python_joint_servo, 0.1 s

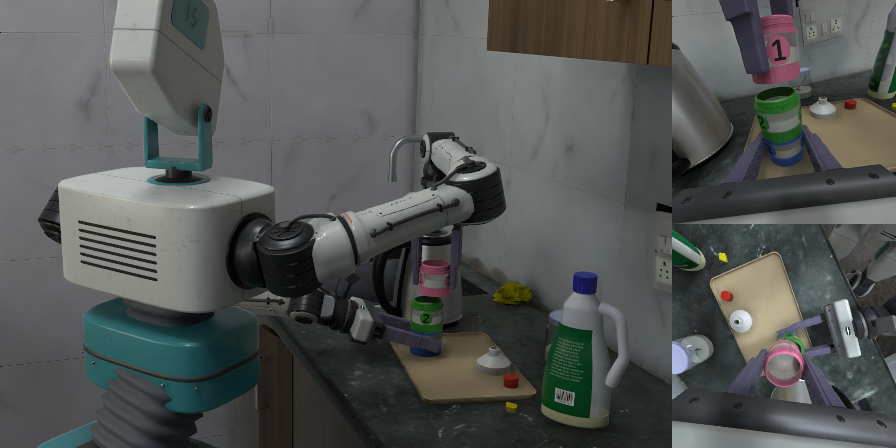R joints 109 37 -100 80 104 -94 -151, 533 -228 154, 0 0 -100, -23 97 0, 62. L joints 48 6 -78 88 -2 -35 -126, 533 -220 31, 63 -71 -31, -75 -66 0, 62. Torso joints 345. Base. Camera -936 -980 657, 81 54 -23, 56 -83 1
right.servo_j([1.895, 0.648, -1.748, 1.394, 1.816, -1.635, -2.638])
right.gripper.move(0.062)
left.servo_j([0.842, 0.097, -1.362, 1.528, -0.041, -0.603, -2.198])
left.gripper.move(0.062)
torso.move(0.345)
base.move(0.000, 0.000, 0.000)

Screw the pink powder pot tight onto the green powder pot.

right.servo_j([1.871, 0.641, -1.727, 1.422, 1.801, -1.630, -2.801])
right.gripper.move(0.054)
left.servo_j([0.840, 0.097, -1.362, 1.526, -0.042, -0.602, -2.197])
left.gripper.move(0.054)
